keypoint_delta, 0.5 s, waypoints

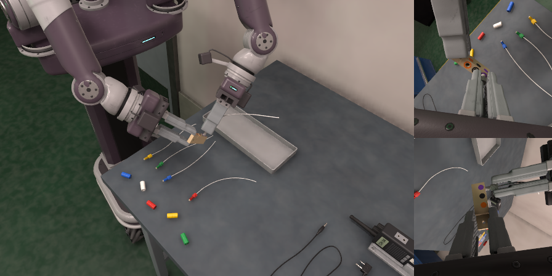R -39 544 473, 84 52 -11, 51 -72 47, 19. L 9 558 511, -49 72 -49, 5 59 81, 8. Camera 720, 1 76 65, 100 -1 0

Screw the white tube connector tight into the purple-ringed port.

R500501500509485510490512492 L499499500506499491495505510
